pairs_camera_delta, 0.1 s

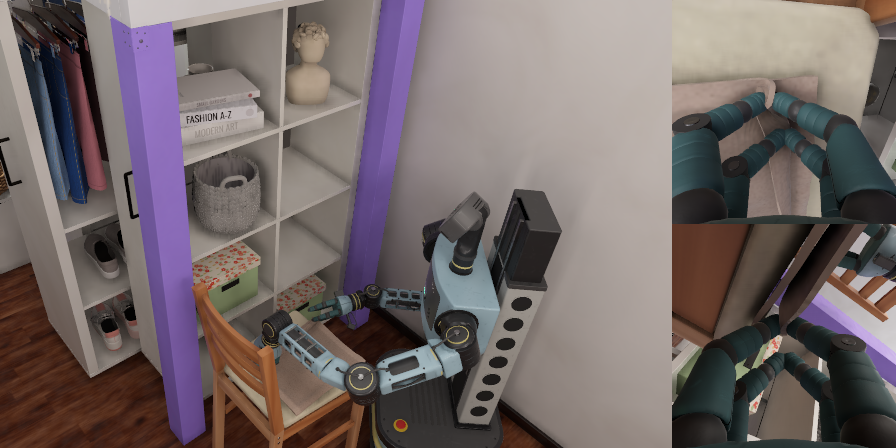R -75 307 1989, -91 23 -33, 26 -30 -92, 0, tips 20 -5 131, 19 6 132, -19 5 132, -19 -5 132. L -231 433 1816, -29 66 69, -66 -66 36, 0, tips 19 -3 128, 19 -19 128, -19 -3 131, -19 6 132. Camera 1955, 9 -79 -61

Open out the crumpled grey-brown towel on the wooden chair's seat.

R: position x=-4 y=-2 z=+3 rotation rx=+0.0 ry=+0.0 rz=-0.1 thumb thumb_x=-1 thumb_y=+23 thumb_z=-14 index index_x=+0 index_y=-35 index_z=-26 middle middle_x=+0 middle_y=-35 middle_z=-26 ring ring_x=+0 ring_y=+35 ring_z=-26 | L: position x=-1 y=+2 z=+2 rotation rx=+0.1 ry=+0.0 rz=+0.1 grip=-1 thumb thumb_x=-1 thumb_y=-17 thumb_z=-11 index index_x=+0 index_y=+28 index_z=-14 middle middle_x=+0 middle_y=+35 middle_z=-28 ring ring_x=+0 ring_y=-35 ring_z=-26
